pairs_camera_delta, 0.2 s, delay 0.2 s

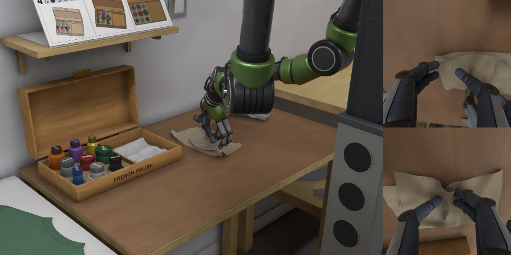R 72 26 1715, -7 96 27, 66 25 -71, 21, tips 0 -19 145, 12 19 147, -12 19 147. L 85 44 1594, 15 89 43, -64 -25 73, 30, tips 0 24 146, 12 -23 147, -12 -23 147. Base. Camera 1527, 1 -92 -39

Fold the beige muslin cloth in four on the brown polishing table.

R: position x=-2 y=+3 z=+4 rotation rx=-0.8 ry=+0.3 rz=-0.6 grip=-21 thumb thumb_x=+0 thumb_y=+28 thumb_z=-14 index index_x=+0 index_y=-24 index_z=-9 middle middle_x=+0 middle_y=-23 middle_z=-9 | L: position x=-38 y=-17 z=+24 rotation rx=+0.4 ry=-1.3 rz=+0.7 grip=+16 thumb thumb_x=+0 thumb_y=+9 thumb_z=+0 index index_x=+0 index_y=-9 index_z=+0 middle middle_x=+0 middle_y=-9 middle_z=+0 | base forward=+0 left=+0 turn_left=+0.0
